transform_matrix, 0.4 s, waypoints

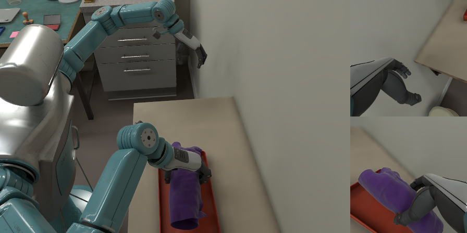R 575 -184 86, 0 0 -100, 100 3 0, 71, tips 15 -1 124, 21 85 125, 4 85 125. L 626 325 108, 0 0 -100, -94 33 0, 60, tips 15 -9 124, 21 -84 125, 4 -84 125. Base. Camera 545 -572 717, 1 70 -71, 100 -4 -2
right matrix: -0.034 0.999 0.001 0.575 0.999 0.034 0.004 -0.184 0.004 0.002 -1.000 0.086; gripper: 0.071; thumb: 0.015 -0.001 0.124; index: 0.021 0.085 0.125; middle: 0.004 0.085 0.125
left matrix: -0.334 -0.943 0.001 0.626 -0.943 0.334 0.002 0.325 -0.002 0.000 -1.000 0.108; gripper: 0.060; thumb: 0.015 -0.009 0.124; index: 0.021 -0.084 0.125; middle: 0.004 -0.084 0.125
base: 0.000 0.000 0.000

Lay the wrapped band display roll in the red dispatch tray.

right matrix: -0.033 0.999 -0.001 0.574 0.999 0.033 0.000 -0.205 0.000 -0.001 -1.000 0.075; gripper: 0.056; thumb: 0.016 0.029 0.123; index: 0.021 0.066 0.123; middle: 0.004 0.075 0.123
left matrix: -0.334 -0.943 0.001 0.626 -0.943 0.334 0.002 0.326 -0.002 0.000 -1.000 0.108; thumb: 0.015 -0.010 0.124; middle: 0.004 -0.085 0.125
